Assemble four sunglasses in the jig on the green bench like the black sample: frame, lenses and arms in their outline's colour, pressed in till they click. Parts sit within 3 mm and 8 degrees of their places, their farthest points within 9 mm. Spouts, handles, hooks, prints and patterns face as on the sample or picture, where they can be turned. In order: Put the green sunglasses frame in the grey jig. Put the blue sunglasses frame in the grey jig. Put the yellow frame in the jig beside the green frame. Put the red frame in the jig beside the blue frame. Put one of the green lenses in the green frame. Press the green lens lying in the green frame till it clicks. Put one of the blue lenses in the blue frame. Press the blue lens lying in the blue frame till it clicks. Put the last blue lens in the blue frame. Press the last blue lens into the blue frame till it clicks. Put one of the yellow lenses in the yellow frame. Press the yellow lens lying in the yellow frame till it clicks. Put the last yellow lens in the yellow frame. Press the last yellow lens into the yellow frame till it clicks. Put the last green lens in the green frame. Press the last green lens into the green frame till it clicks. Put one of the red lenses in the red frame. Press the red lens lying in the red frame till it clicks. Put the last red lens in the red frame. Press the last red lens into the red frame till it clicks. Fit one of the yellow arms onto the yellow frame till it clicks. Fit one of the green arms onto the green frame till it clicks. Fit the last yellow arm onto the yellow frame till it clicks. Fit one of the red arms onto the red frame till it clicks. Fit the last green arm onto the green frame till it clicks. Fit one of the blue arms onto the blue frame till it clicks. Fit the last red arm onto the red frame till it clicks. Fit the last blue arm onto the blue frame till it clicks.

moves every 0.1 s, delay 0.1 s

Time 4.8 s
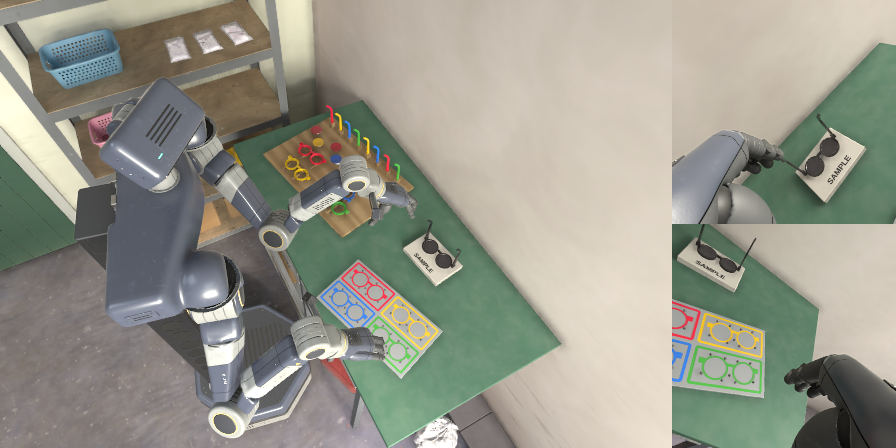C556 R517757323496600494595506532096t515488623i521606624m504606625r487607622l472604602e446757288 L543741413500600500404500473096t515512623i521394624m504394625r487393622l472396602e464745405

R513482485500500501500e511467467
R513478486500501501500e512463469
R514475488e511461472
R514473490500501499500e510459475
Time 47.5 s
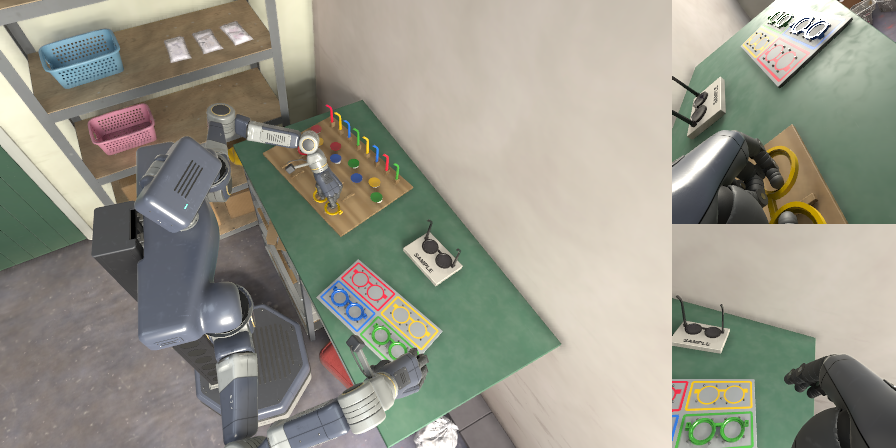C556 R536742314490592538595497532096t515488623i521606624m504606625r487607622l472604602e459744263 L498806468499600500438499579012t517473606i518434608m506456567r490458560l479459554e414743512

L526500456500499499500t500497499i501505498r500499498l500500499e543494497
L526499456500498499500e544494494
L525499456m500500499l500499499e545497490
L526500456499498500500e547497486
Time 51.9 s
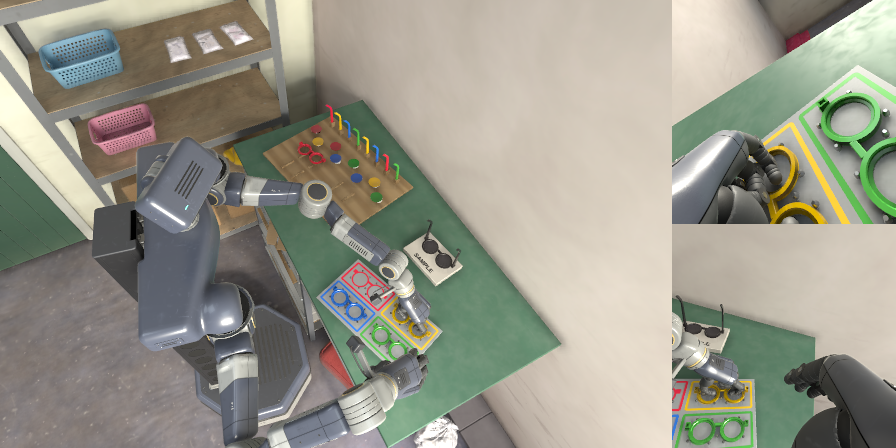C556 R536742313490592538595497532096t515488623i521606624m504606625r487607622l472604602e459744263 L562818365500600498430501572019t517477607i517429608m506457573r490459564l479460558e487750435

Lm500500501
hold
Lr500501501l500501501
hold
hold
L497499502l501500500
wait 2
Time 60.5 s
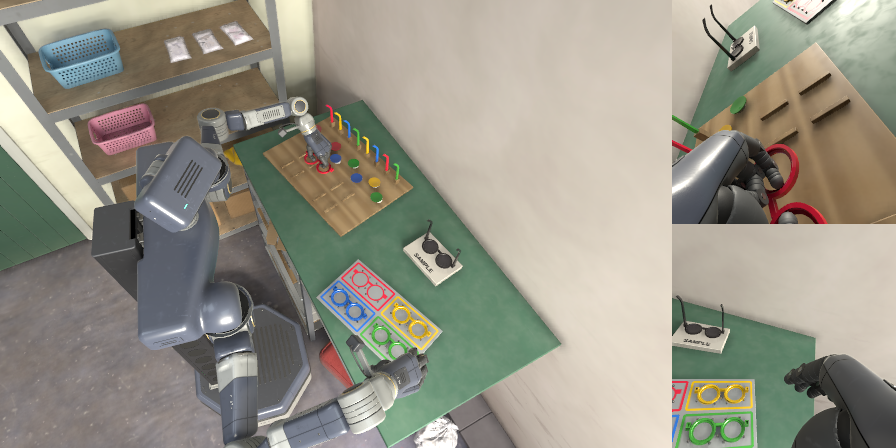C556 R536742314490592538595497532096t515488623i521606624m504606625r487607622l472604602e459744263 L488806514500600500428499569012t517473607i517434608m506457569r490459561l479460555e400748510

L517500449e507501501
L517500449e511498502
L517500450e515496503
L516500450e518496503
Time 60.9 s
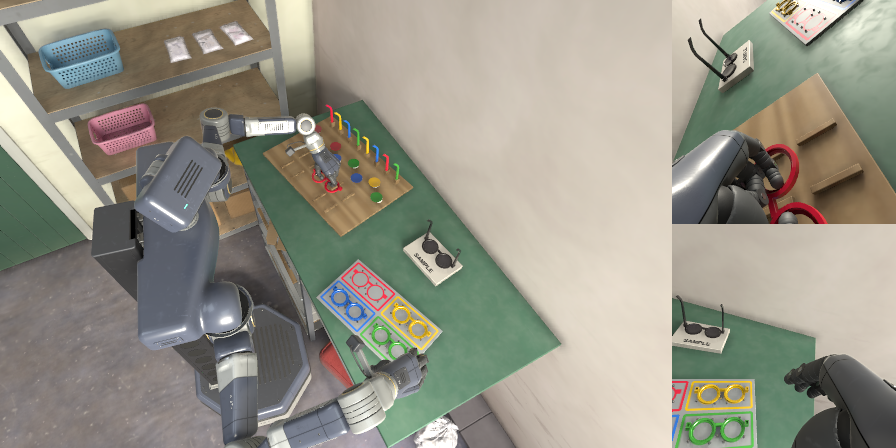C556 R536742314490592538595497532096t515488623i521606624m504606625r487607622l472604602e459744263 L496806492500600500428500569012t517473607i517434608m506457569r490459561l479460555e404747511

L516499450e523497502
L517499450e529496501
L517500450e533495500
L517500450e535494499
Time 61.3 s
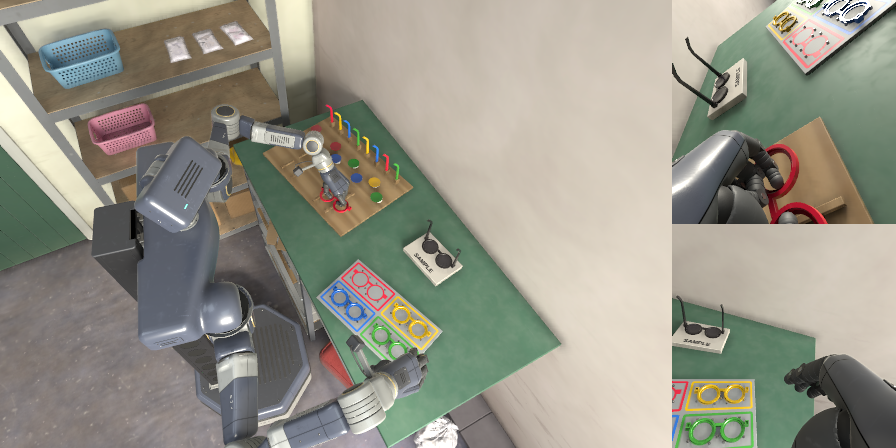C556 R536742314490592538595497532096t515488623i521606624m504606625r487607622l472604602e459744263 L504806469500600500428500569012t517473607i517434608m506457569r490459561l479460555e416744511

L516500450e538492497
L516499449e542494493
L517499450e544493490
L517500450e546493486
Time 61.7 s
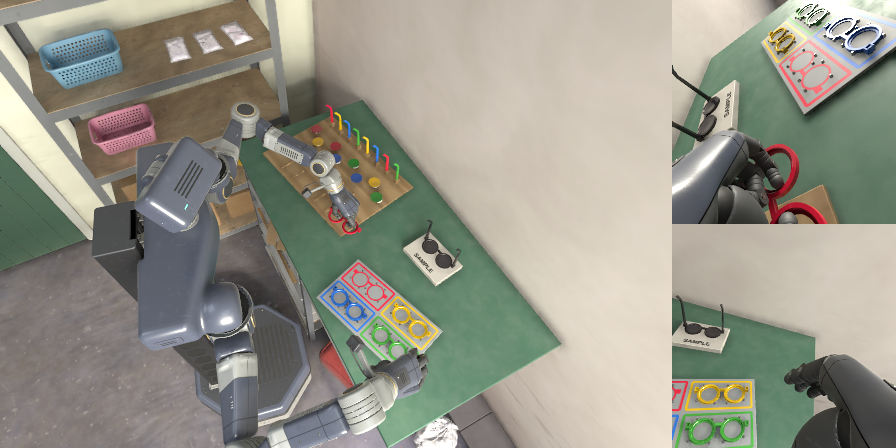C556 R536742314490592538595497532096t515488623i521606624m504606625r487607622l472604602e459744263 L512806447500600500428500569012t517473607i517434608m506457569r490459561l479460555e435741509

L517500450e546496482
L516499450499501500500e545498478
L516499450e543499475
L516500451500500499500e541500472
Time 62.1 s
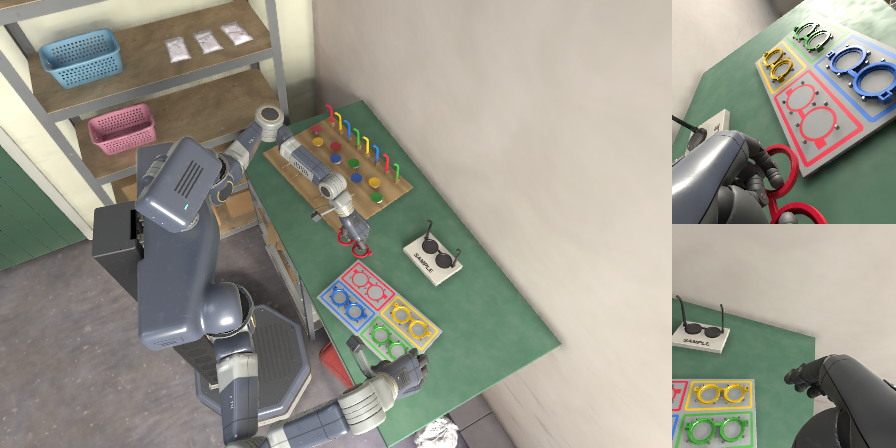C556 R536742314490592538595497532096t515488623i521606624m504606625r487607622l472604602e459744263 L521807424499600500429500570012t517473607i517434608m506457569r490459561l479460555e455739499

L516501453e539501468
L515502456e534502468
L513505461
L510509468
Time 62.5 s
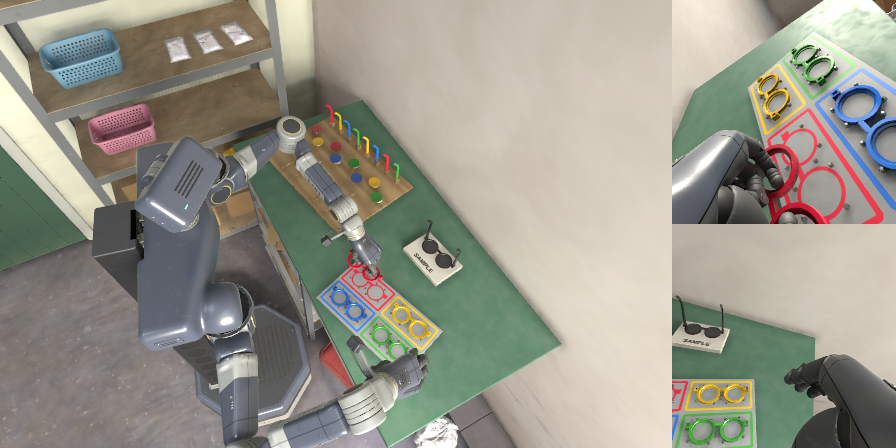C556 R536742313490592538595497532096t515488623i521606624m504606625r487607622l472604602e459744263 L528808403500600500429500570012t517473607i517434608m506457569r490459561l479460555e471740485

L505512482
L501513495
L499507501
L498502501
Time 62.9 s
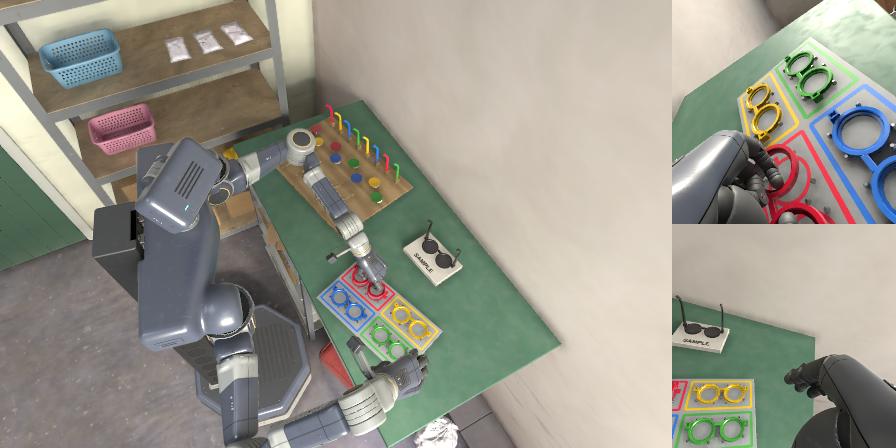C556 R536742313490592538595497532096t515488623i521606624m504606625r487607622l472604602e459744263 L531813396500600500428500570012t517473607i517434608m506457569r490459561l479460555e474744481

hold
hold
hold
hold
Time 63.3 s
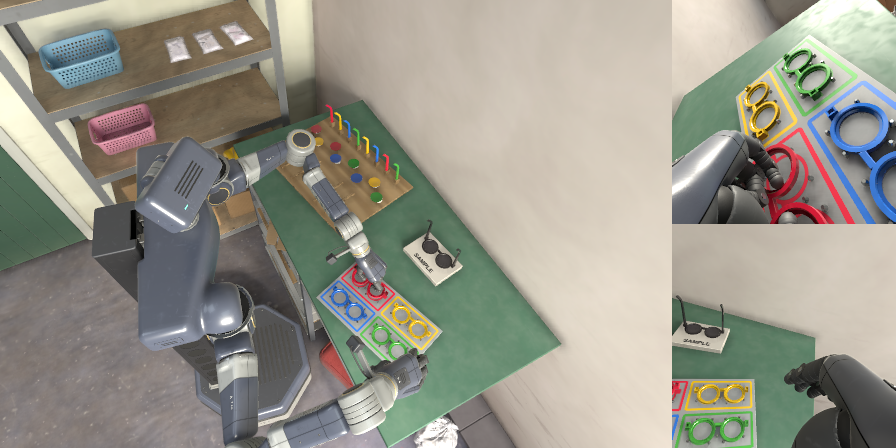C556 R536742313490592538595497532096t515488623i521606624m504606625r487607622l472604602e459744263 L531813396500600500428500570012t517473607i517434608m506457569r490459561l479460555e474744481

L499501501500500501500
L499504501500500502500
L498507501500500502500
L499508501e502501497
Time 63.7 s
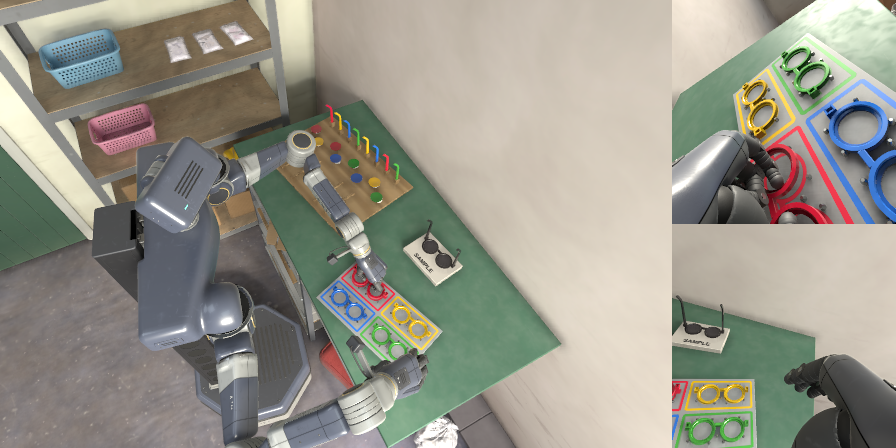C556 R536742313490592538595497532096t515488623i521606624m504606625r487607622l472604602e459744263 L530815397498600500428498570012t517473607i517434608m506457569r490459561l479460555e474745481

L499507500500500501500
L499506500t500499499
Lt500499500i500501500
Lt500501500i500499500
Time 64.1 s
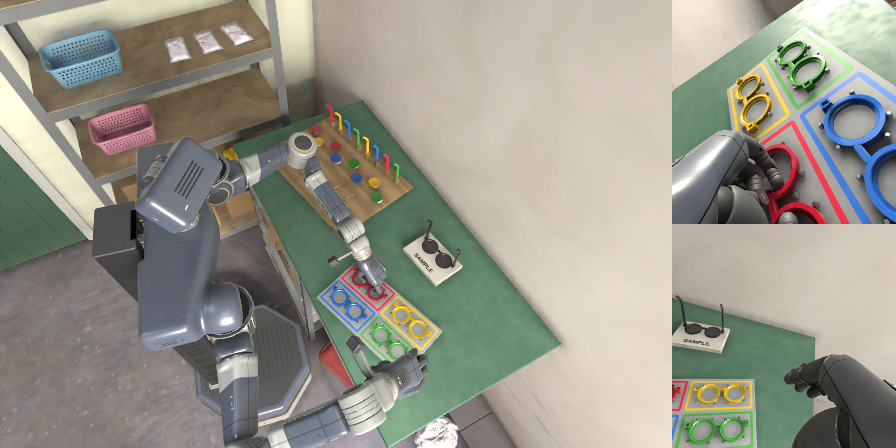C556 R536742313490592538595497532096t515488623i521606624m504606625r487607622l472604602e459744263 L531818396497600500428498570013t517473607i517434608m506457569r490459561l479460555e474746480

Lt500502500i500497500
Lt499504500i499496500
hold
Li500498500
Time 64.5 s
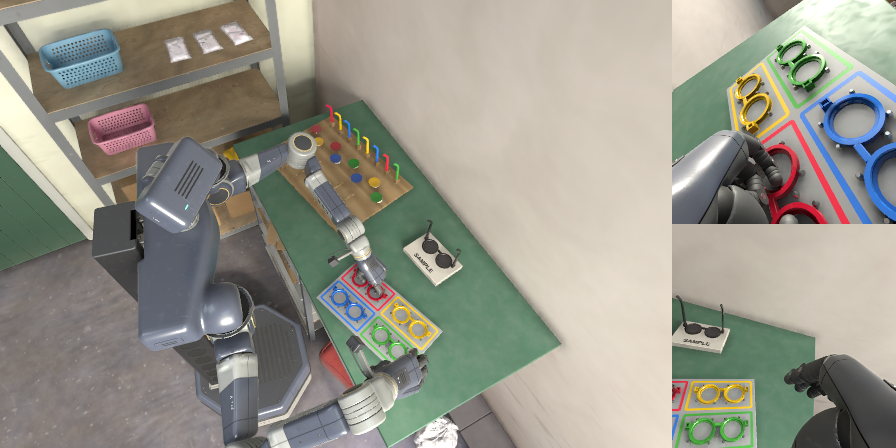C556 R536742313490592538595497532096t515488623i521606624m504606625r487607622l472604602e459744263 L531818396497600500428498570018t516477607i517431608m506457569r490459561l479460555e474746480

Li500498500
hold
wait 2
L498493501
L498486501
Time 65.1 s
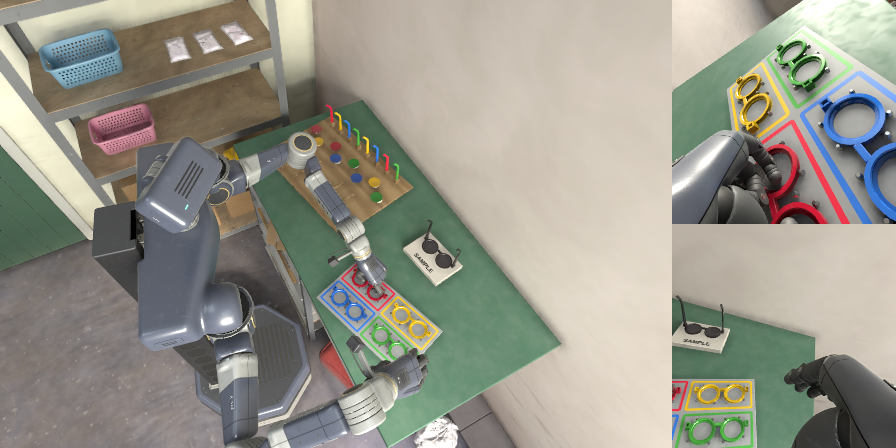C556 R536742313490592538595497532096t515488623i521606624m504606625r487607622l472604602e459744263 L530817396497600500428498570019t516477607i517429608m506457569r490459561l479460555e474745480

L499476501m500500502r500500502l500500502
L499469500t501500500m500500504r500501503
L499474500m500500504r500502503l500501503e500485502
L499483500m500500503r500501503l500500502
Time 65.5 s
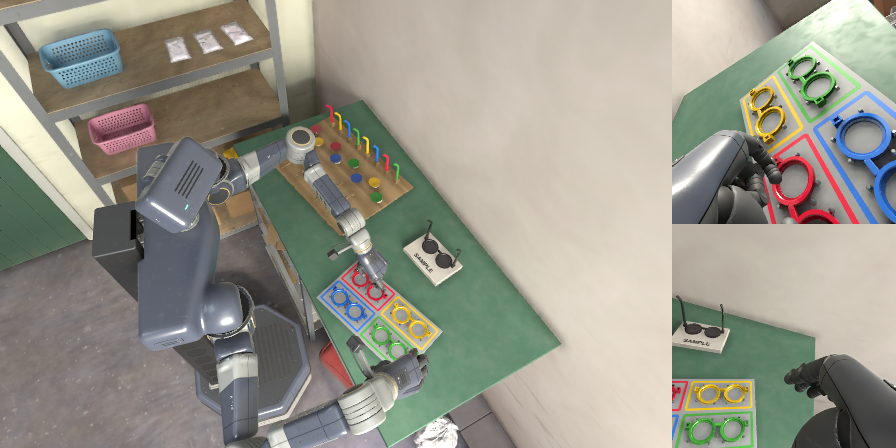C556 R536742313490592538595497532096t515488623i521606624m504606625r487607622l472604602e459744263 L531806397497600500428498570019t517477607i517429608m506457572r490460563l479460558e474739481

L498491500m500500502l500500502
Ll500500501
Lr500500501
hold
L499500501
hold
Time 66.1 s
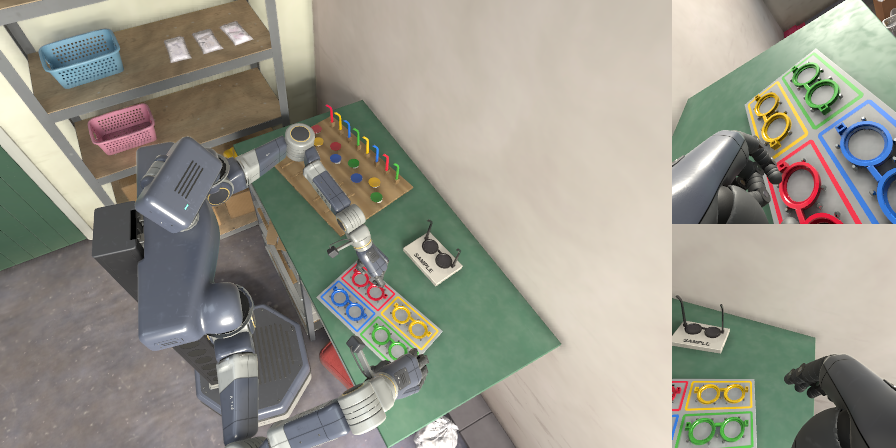C556 R536742313490592538595497532096t515488623i521606624m504606625r487607622l472604602e459744263 L530804396497600500428498570019t517477607i517429608m506457574r490460566l478461559e474738481

L500500501
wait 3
Lt500500501i500499502m500500501
Lt501505508i500492511m499499512
Lt502517516i501479517m499490532
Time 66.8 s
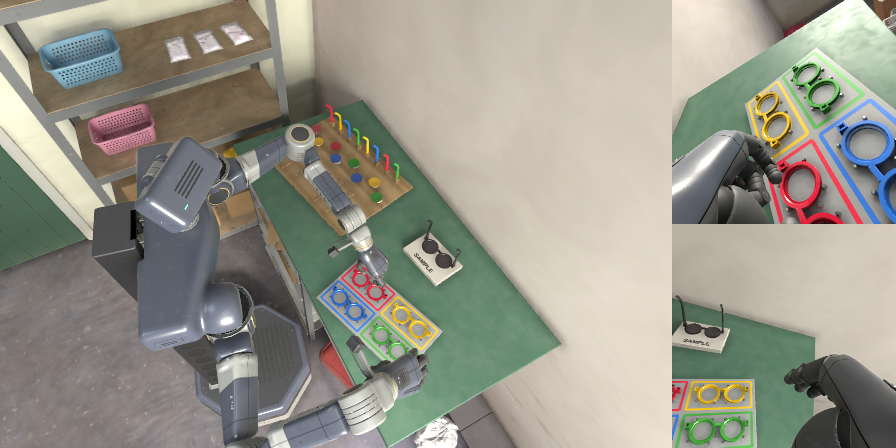C556 R536742313490592538595497532096t515488623i521606624m504606625r487607622l472604602e459744263 L531804397497600500428498570020t517477607i517428609m506457575r490460566l478461559e474738481

Lt499529515i504471513m499462547
Lt500528508i506476505m501440537
Lt498518501i504490501m501455518
Lt498508499i503496499m501471502
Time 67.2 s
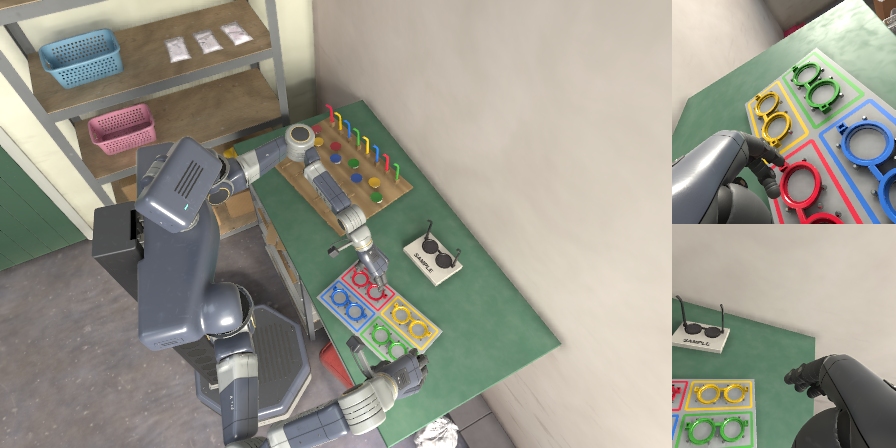C556 R536742313490592538595497532096t515488623i521606624m504606625r487607622l472604602e459744263 L531804397497600500428498570089t517508624i521396625m505411626r490460566l478461559e474738481

hold
hold
hold
hold
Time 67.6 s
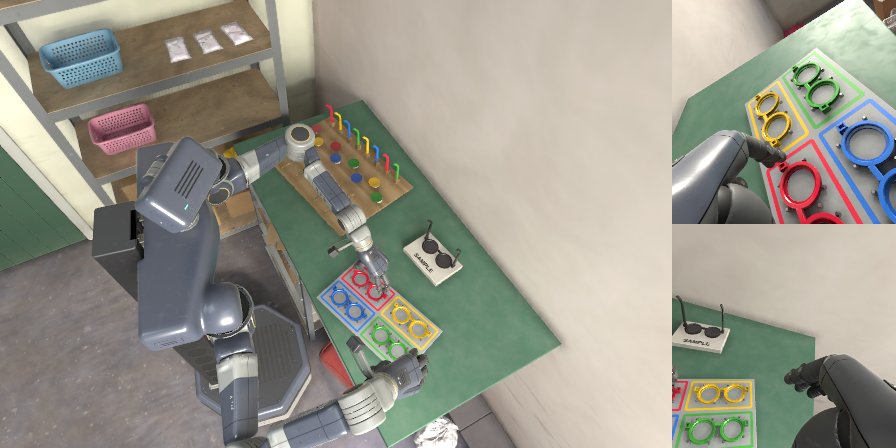C556 R536742313490592538595497532096t515488623i521606624m504606625r487607622l472604602e459744263 L531804397497600500428498570096t515512623i523398626m506394625r490460566l478461559e474738481

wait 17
L499495501t500492502i501501500m500503500
L499490501t500483502i501509500m500511500
L498488500m500512500
L498489500t500489500i500506499m500512500
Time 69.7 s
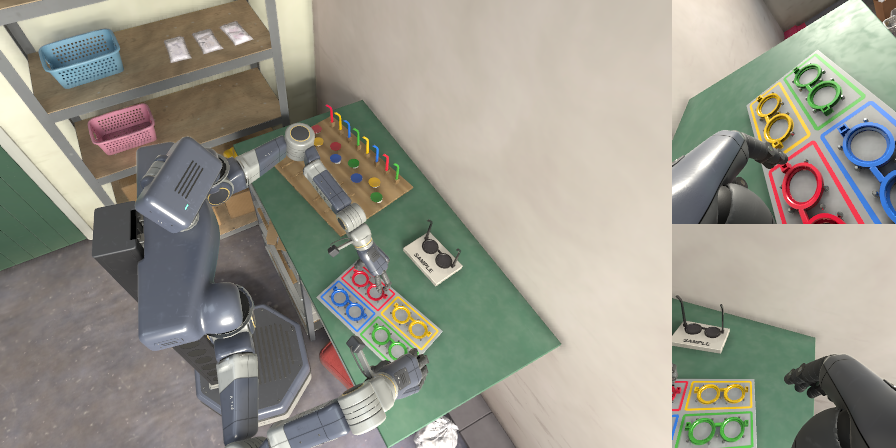C556 R536742313490592538595497532096t515488623i521606624m504606625r487607622l472604602e459744263 L531801397497600500428498570082t515501625i524405627m506401625r490460566l478461559e474737482

L499493501t500491499i500507499m500512500
Lt500497500i500510500m500512500
L499499501t500495500i500509500m500505500
Li500504500m500504500
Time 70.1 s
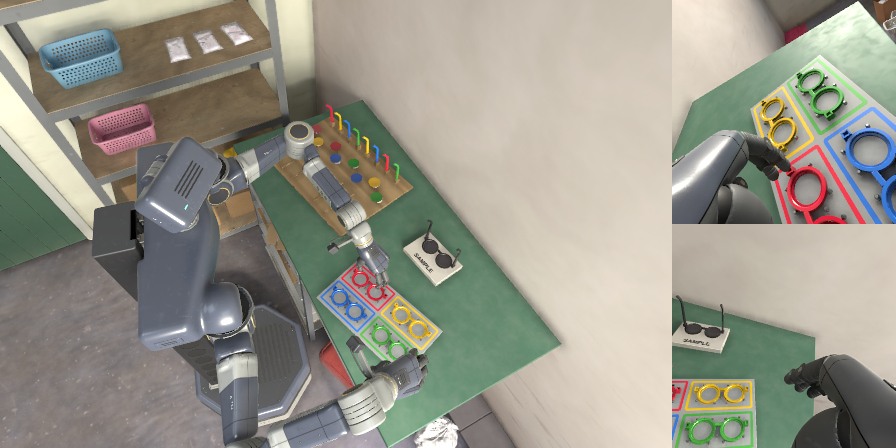C556 R536742313490592538595497532096t515488623i521606624m504606625r487607622l472604602e459744263 L531799397497600500428497570061t515491625i524415626m506416625r490460566l478461559e474736482

Lt500499500i500499500m500501500
Lt500495500i500502500m500505500r500499498l501500499
Lt500499500i500501500m500501500r500499500l501500500
Lr500500501 B500499500
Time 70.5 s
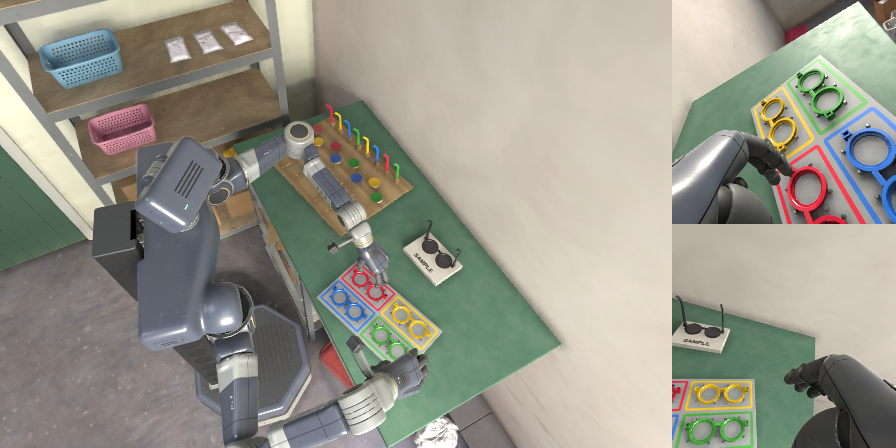C556 R536742313490592538595497532096t515488623i521606624m504606625r487607622l472604602e459744263 L531799397497600500428498570053t515487625i524418626m506420625r490459565l479461559e474736482

Ll500500501 B501497500
B501495500
B501494500
B501493500
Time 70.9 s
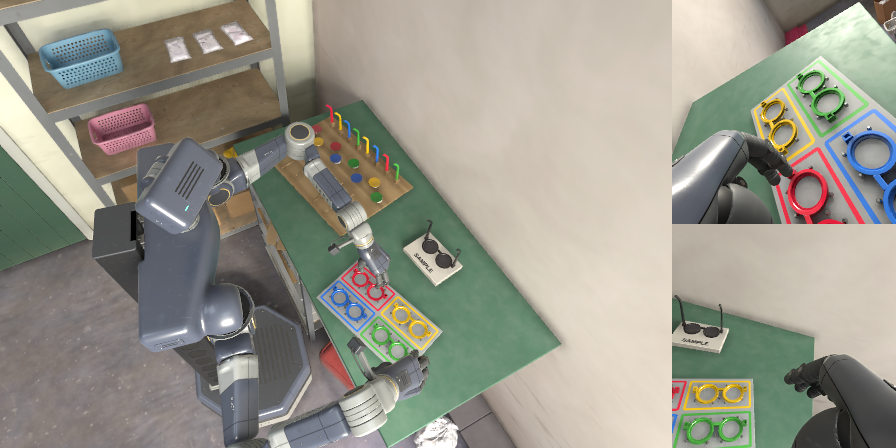C556 R537742312490592538595497532096t515488623i521606624m504606625r487607622l472604602e460744262 L531799395497600500428498570054t515488625i524418626m506418625r490460566l479461560e475736480

B502492500
B502491499
B502490499
B502490500
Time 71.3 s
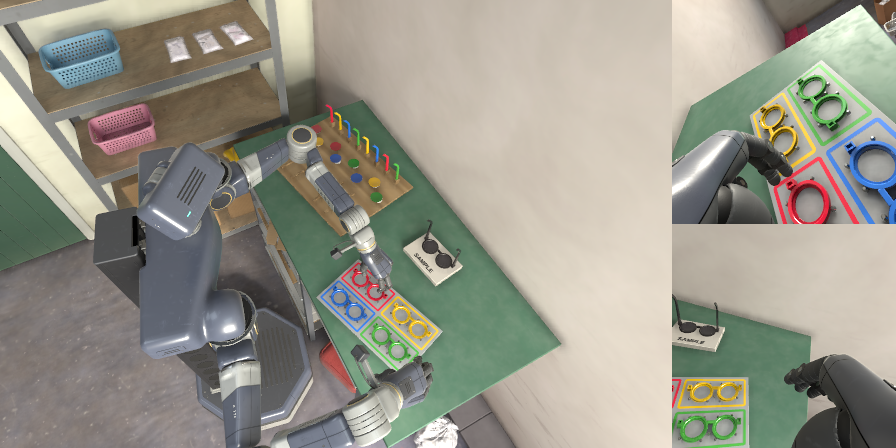C556 R539742308490592538595497532096t515488623i521606624m504606625r487607622l472604602e462744258 L533799391497600500429498570054t515488625i524418626m506418625r490460566l479461560e477736476

B502491500
B502492500
B502493500
B501495500
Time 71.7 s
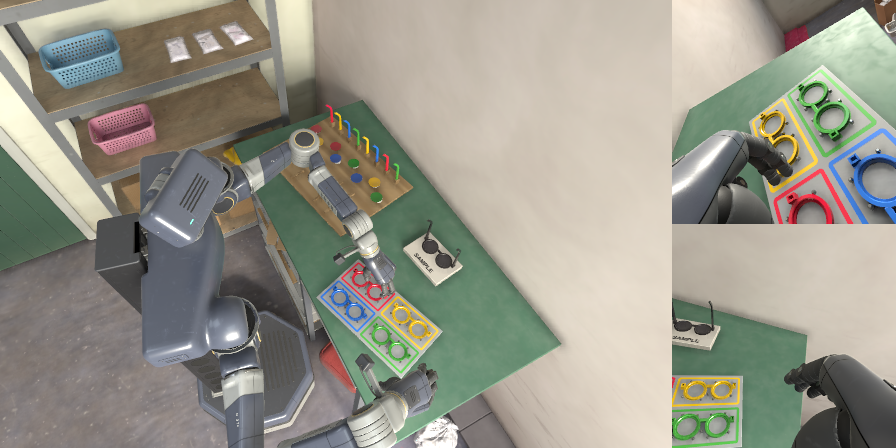C556 R541742305490592538595497532096t515488623i521606624m504606625r487607622l472604602e464744255 L535799388497600500429497570054t515488625i524418626m506418625r490460566l479461560e478736473

B501496500
hold
hold
B500500500
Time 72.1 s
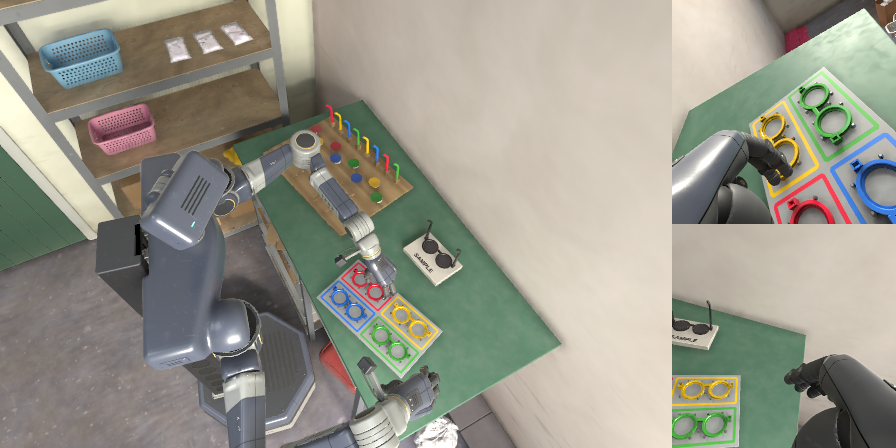C556 R541742304490592538595497532096t515488623i521606624m504606625r487607622l472604602e464744254 L536799387497600500429497570054t515488625i524418626m506418625r490460566l479461560e479736472

B500499500
B500498500
B500497500
B501496500
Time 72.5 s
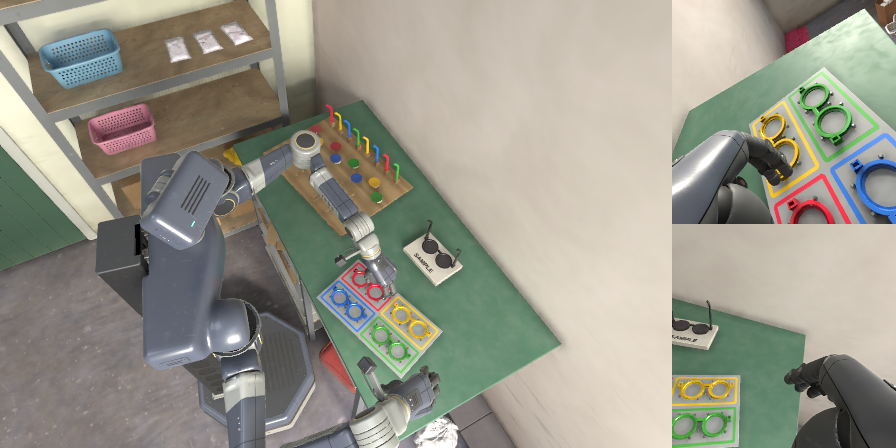C556 R541742303491592538595497532096t515488623i521606624m504606625r487607622l472604602e464744253 L536799386497600500429498570054t515488625i524418626m506418625r490460566l479461560e479736471

B501496500
B501496500
B501496500
B501496500
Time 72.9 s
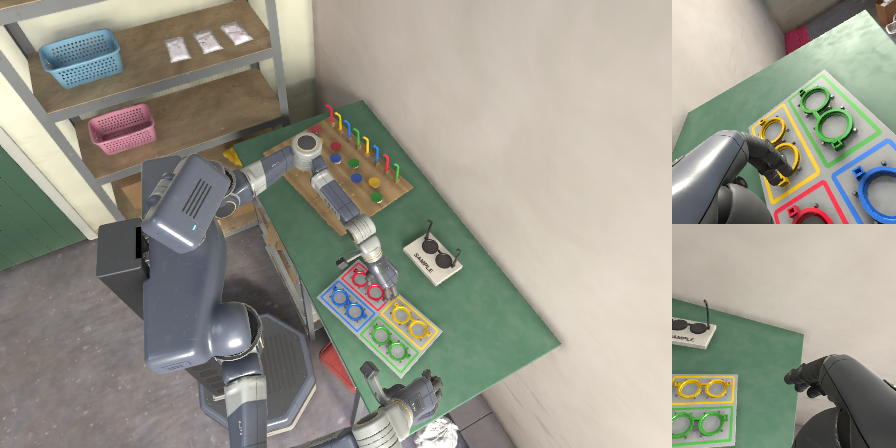C556 R542742301490592538595497532096t515488623i521606624m504606625r487607622l472604602e465744251 L537799384497600500429497570054t515488625i524418626m506418625r490460566l479461560e480736470

B501495499
B501495499
B501495500
B501495500
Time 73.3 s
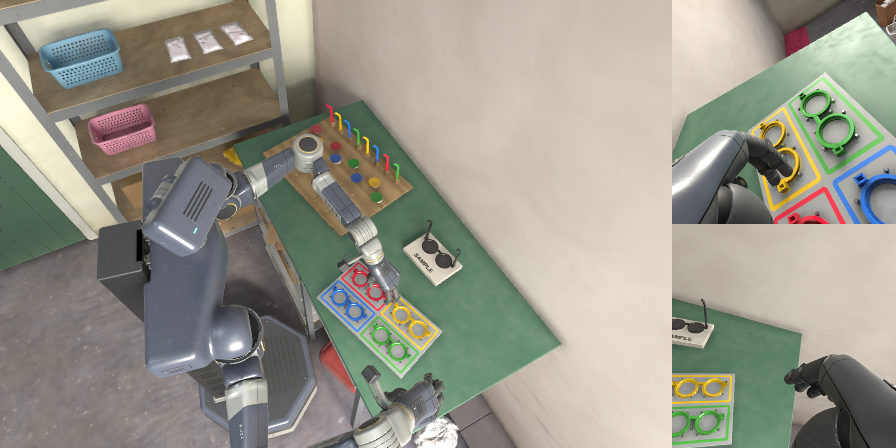C556 R543742299491592538595497532096t515488623i521606624m504606625r487607622l472604602e466744250 L538799382497600500429497570054t515488625i524418626m506418625r490460566l479461560e481736468

B501495500
B501496500
B501496500
B501496500
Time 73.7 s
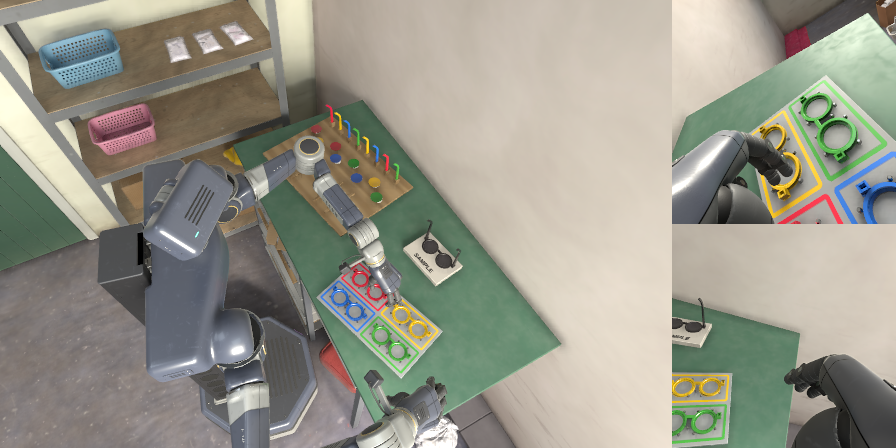C556 R544742297491592538595497532096t515488623i521606624m504606625r487607622l472604602e467744247 L539799380497600500429498570054t515488625i524418626m506418625r490460566l479461560e482736466

B501497500
B500497500
hold
B500499500
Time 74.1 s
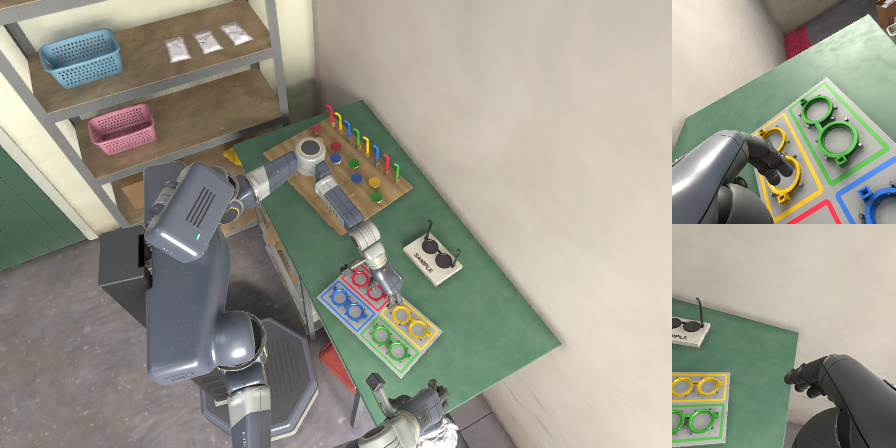C556 R545742296490592538595497532096t515488623i521606624m504606625r487607622l472604602e468744246 L539799379497600500429497570054t515488625i524418626m506418625r490460566l479461560e483736465

hold
hold
hold
hold
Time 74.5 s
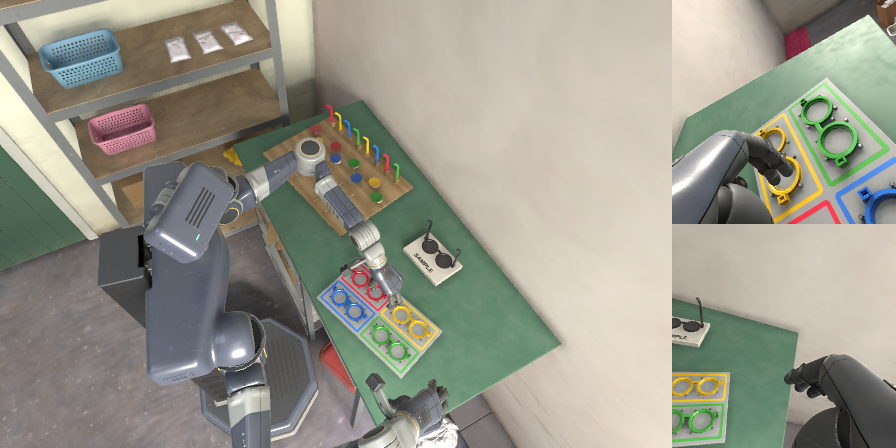C556 R545742296491592538595497532096t515488623i521606624m504606625r487607622l472604602e468744246 L539799379497600500429498570054t515488625i524418626m506418625r490460566l479461560e483736465

hold
L499494502
L499490506500499500500
L499492520500496500500
L499496534500493499500
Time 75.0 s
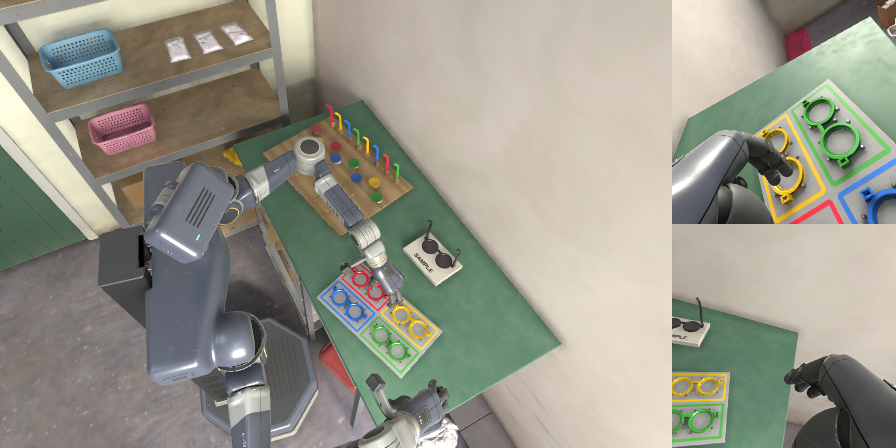C556 R545742296491592538595497532096t515488623i521606624m504606625r487607622l472604602e468744246 L539797381497600500428497569054t515488625i524418626m506418625r490460566l479461560e481735467

L500498544500492499500e478496524
L500500548500491500500e477497523
L500502549500490500500e474501524
L500503550500491500500e473503523
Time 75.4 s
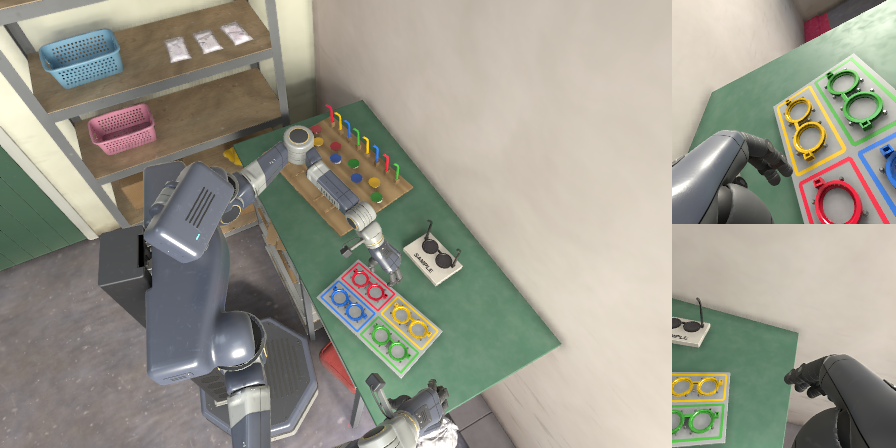C556 R545742296491592538595497532096t515488623i521606624m504606625r487607622l472604602e468744246 L540796401497600500419498559054t515488625i524418626m506418625r490460566l479461560e470734478

L501502551500491499500e473502519
L501502551500490499500e473502516
L500502551500490500500e475501515
L500503551501490500500e476500513
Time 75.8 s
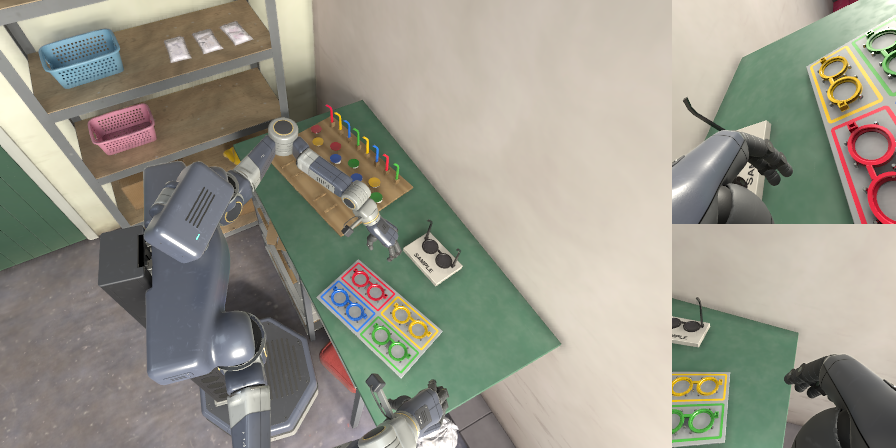C556 R545742296491592538595497532096t515488623i521606624m504606625r487607622l472604602e468744246 L540798423498600499411499546054t515488625i524418626m506418625r490460566l479461560e457735487

L501502551501490499500e477502511
L501502551500490499500e479503509
L500502551500490500500
L500502550500490500500
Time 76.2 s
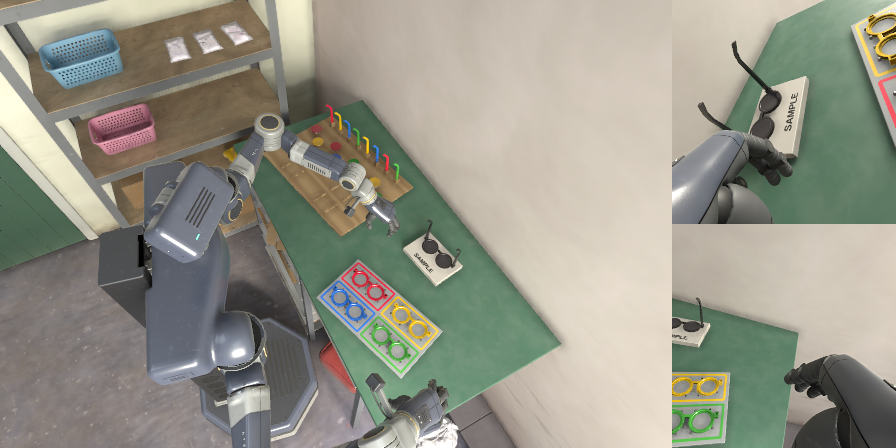C556 R545742296491592538595497532096t515488623i521606624m504606625r487607622l472604602e468744246 L541799446499600499405499532054t515488625i524418626m506418625r490460566l479461560e447736491

L501502550500490499500e484505505
L501503550501490499500e487501504
L500503549501491500500
L500503546501491500500
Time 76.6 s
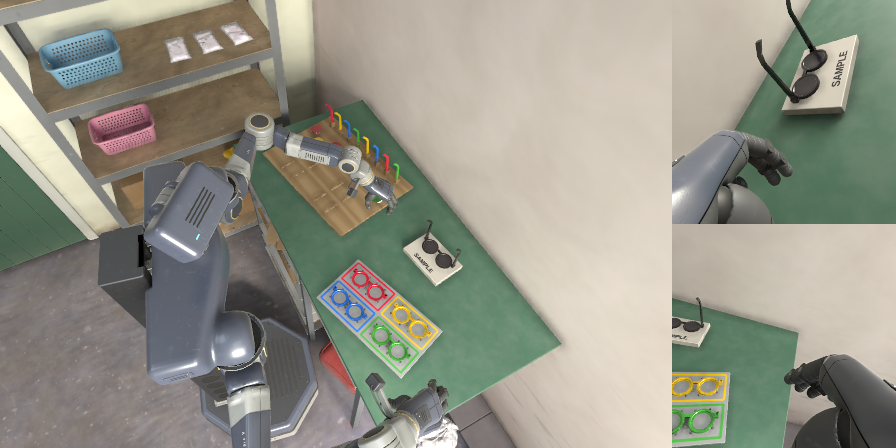C556 R545742296491592538595497532096t515488623i521606624m504606625r487607622l472604602e468744246 L541800468500600500401500517054t515488625i524418626m506418625r490460566l479461560e440738493

L501505541500492500500
L500508535500493500500e497505500
L499511520
L499511506501499499500
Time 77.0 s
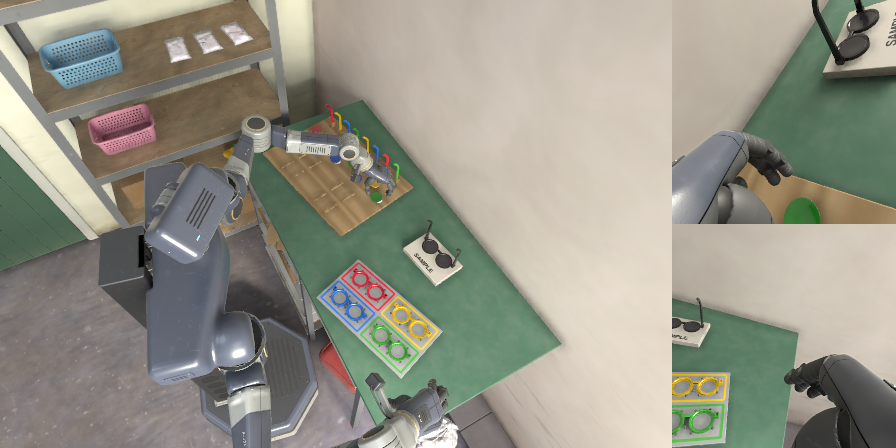C556 R545742296491592538595497532096t515488623i521606624m504606625r487607622l472604602e468744246 L542803485500600499400500506054t515488625i524418626m506418625r490460566l479461560e439741493

L500507500
L499502499
hold
hold
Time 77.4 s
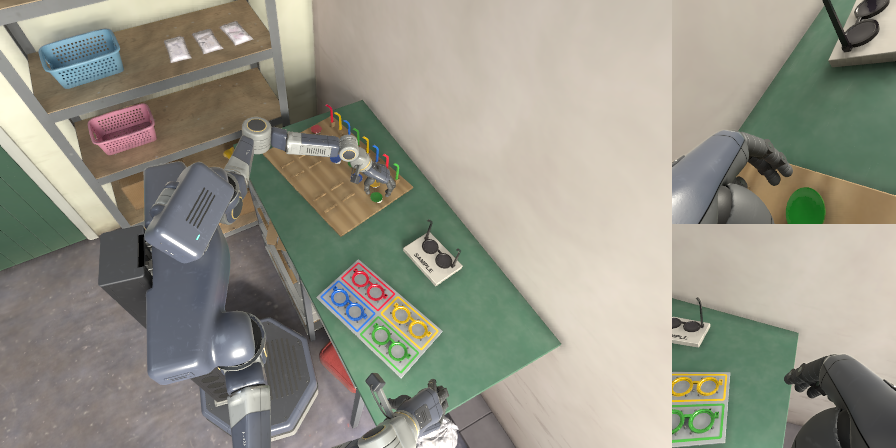C556 R545742296491592538595497532096t515488623i521606624m504606625r487607622l472604602e468744246 L542806486500600500400500505054t515488625i524418626m506418625r490460566l479461560e439743493

hold
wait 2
L499498499
hold
hold
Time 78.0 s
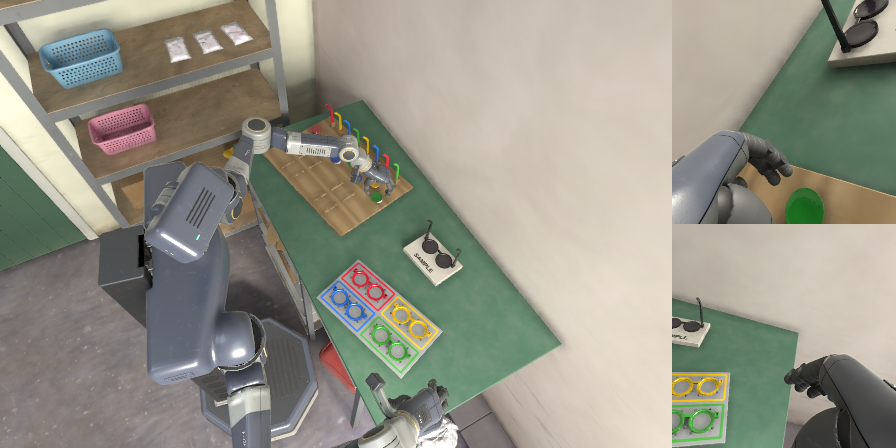C556 R545742296491592538595497532096t515488623i521606624m504606625r487607622l472604602e468744246 L542806486500600500400500505054t515488625i524418626m506418625r490460566l479461560e439742493

hold
L499503500
L499507500
L499510500
L499511500
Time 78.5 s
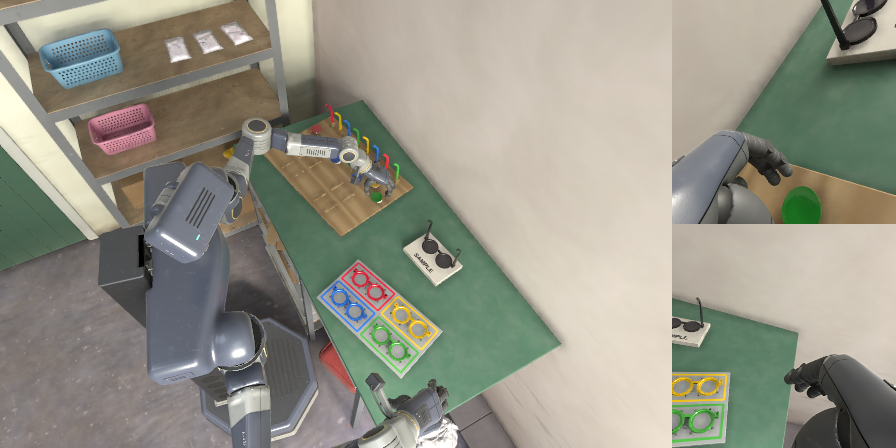C556 R545742296491592538595497532096t515488623i521606624m504606625r487607622l472604602e468744246 L542809486500600500400500505054t515488625i524418626m506418625r490460566l479461560e439744493

L499510500
L499507500
L499504500
L499501500
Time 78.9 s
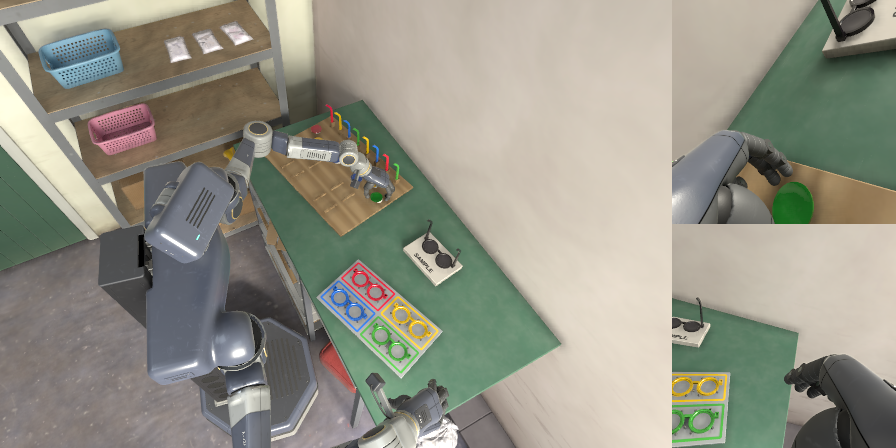C556 R545742296491592538595497532096t515488623i521606624m504606625r487607622l472604602e468744246 L542812486500600500400500505054t515488625i524418626m506418625r490460566l479461560e439746492

hold
Lt500496500i500504500m500504500
Lt500495500i500505500m500505500
Li500505500m500505500
Lt499496500i500505500m500505500
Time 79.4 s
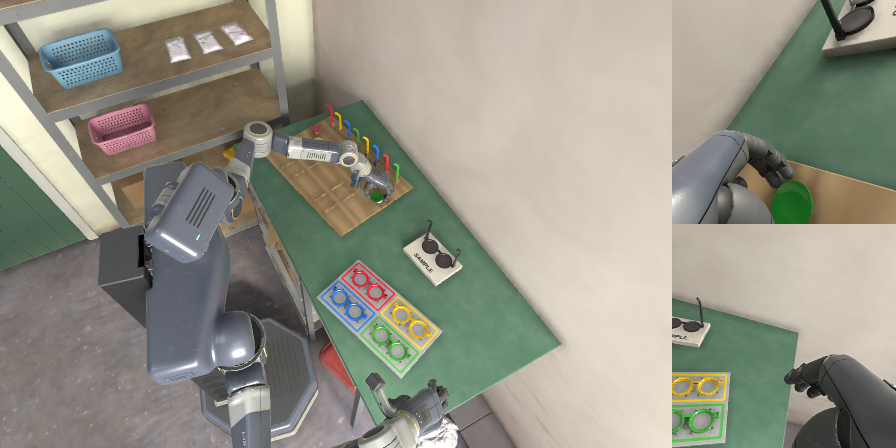C556 R545742296491592538595497532096t515488623i521606624m504606625r487607622l472604602e468744246 L542812486500600500400500505046t516484625i524423626m506423625r490460566l479461560e439746493

Lt499496500
Lt500498500m500501500r500500499l500500499
Lr500500498l500500498
hold
Lr500500498
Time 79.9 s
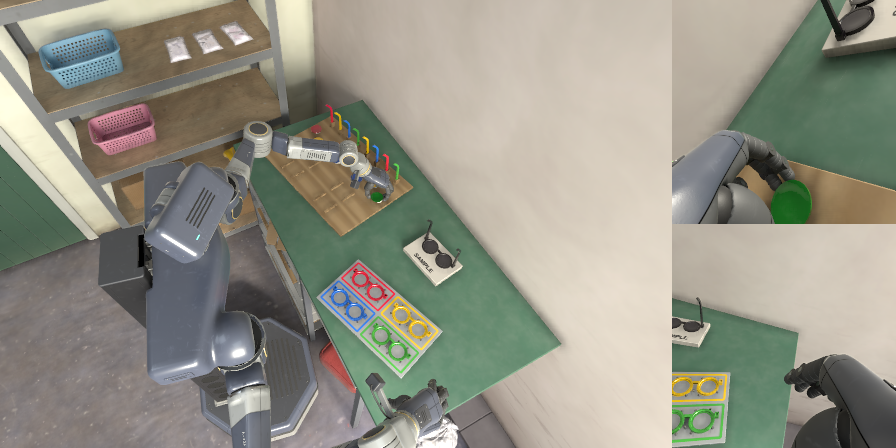C556 R545742296491592538595497532096t515488623i521606624m504606625r487607622l472604602e468744246 L542812486500600500400500505042t515483625i524425626m506425626r490460565l478461558e439746492

Lt500497499i500503499m500502499
hold
hold
hold
L499493500
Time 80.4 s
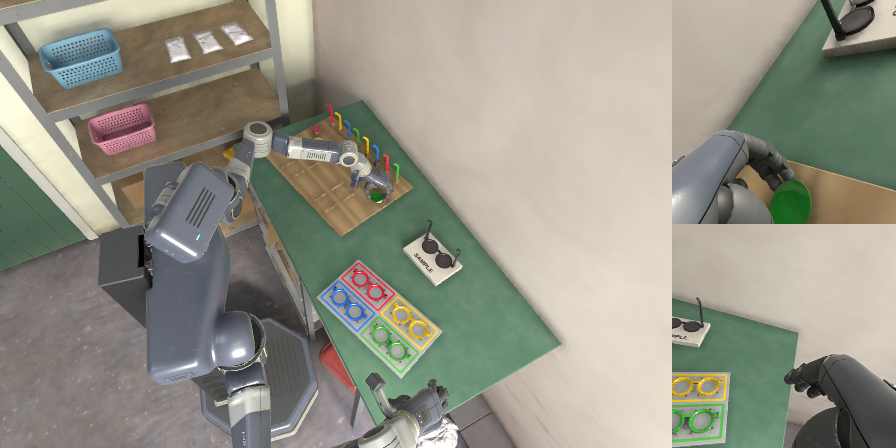C556 R545742296491592538595497532096t515488623i521606624m504606625r487607622l472604602e468744246 L542812486500600500400500505042t515483624i524426625m506426625r490460564l478461558e439746492

L499485498e501488501
L499479490500502500500
L500478479500505500500
L501484466500508501500
